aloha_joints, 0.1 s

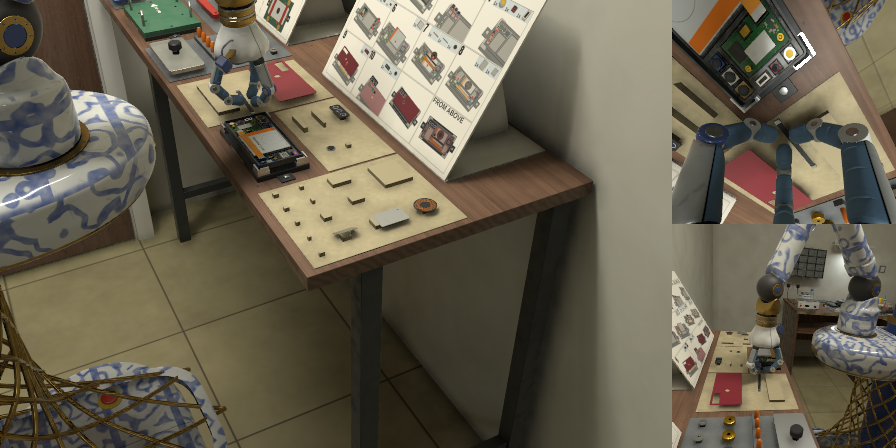R joints -21 34 2 121 -6 24 -83, 430 148 819, 4 -1 -100, -36 93 -2, 15, tips 0 -16 132, 13 7 132, -13 8 132. Torso joints 526. Base. Camera 36 -980 1436, 36 72 -60, 89 -45 -2
[-0.364, 0.586, 0.034, 2.107, -0.098, 0.419, -1.456, 0.10, 0.000, -0.016, 0.132, 0.013, 0.007, 0.132, -0.013, 0.008, 0.132, 0.526, 0.000, 0.000, 0.000]

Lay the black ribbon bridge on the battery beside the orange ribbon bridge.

[-0.324, 0.603, 0.069, 2.088, -0.107, 0.442, -1.618, 0.11, 0.000, -0.016, 0.132, 0.014, 0.007, 0.132, -0.014, 0.008, 0.133, 0.526, 0.000, 0.000, 0.000]
